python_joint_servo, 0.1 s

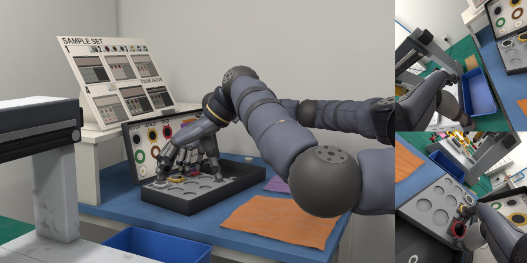R joints 70 72 -62 74 108 -69 -54, 565 -474 60, 7 -6 -100, 65 76 0, 38, tips 14 19 124, 24 72 125, 6 72 125, -10 43 56, -22 42 51. L joints 89 5 -70 85 55 -91 58, 572 -88 165, 0 0 -100, -97 26 0, 96, tips 15 12 123, 21 -106 124, 4 -106 125, -13 -107 122, -28 -104 102. Torso joints 596. Base. Camera 584 754 432, -3 -98 -20, -100 3 0
right.servo_j([1.222, 1.251, -1.089, 1.289, 1.879, -1.206, -0.947])
right.gripper.move(0.038)
right.move_thumb(0.014, 0.019, 0.124)
right.move_index(0.024, 0.072, 0.125)
right.move_middle(0.006, 0.072, 0.125)
right.move_ring(-0.010, 0.043, 0.056)
right.move_little(-0.022, 0.042, 0.051)
left.servo_j([1.556, 0.095, -1.226, 1.485, 0.955, -1.591, 1.014])
left.gripper.move(0.096)
left.move_thumb(0.015, 0.012, 0.123)
left.move_index(0.021, -0.106, 0.124)
left.move_middle(0.004, -0.106, 0.125)
left.move_ring(-0.013, -0.107, 0.122)
left.move_little(-0.028, -0.104, 0.102)
torso.move(0.596)
base.move(0.000, 0.000, 0.000)

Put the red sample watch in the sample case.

right.gripper.move(0.040)
right.move_thumb(0.014, 0.018, 0.124)
right.move_index(0.024, 0.073, 0.125)
right.move_middle(0.006, 0.074, 0.125)
right.move_ring(-0.010, 0.042, 0.057)
right.move_little(-0.021, 0.041, 0.052)
